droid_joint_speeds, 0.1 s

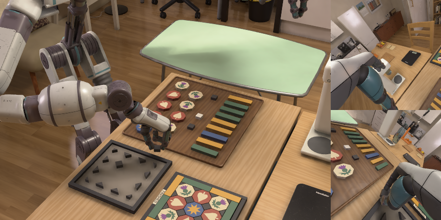R joints 64 51 -57 118 49 -59 17, 622 -117 64, 0 0 -100, 74 68 0, 8, tips 21 38 153, 24 77 154, 9 55 79. L joints 93 49 -31 106 58 -105 33, 740 325 499, 0 0 -100, -100 0 0, 119, tips 22 14 152, 30 -130 154, 6 -130 154. Torso joints 464. Camera 1594 -889 1135, -62 52 -59, 65 76 -1

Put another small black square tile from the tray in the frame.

[0.07, 0.38, 0.02, -0.29, 1.00, 0.33, -1.23, 1.00, 0.000, 0.000, 0.000, 0.000, 0.000, 0.000, 0.000, 0.000, 0.000, 0.00, 0.00, 0.00, 0.00, 0.00, 0.00, 0.00, 0.00, 0.000, 0.000, 0.000, 0.000, 0.000, 0.000, 0.000, 0.000, 0.000, 0.000]
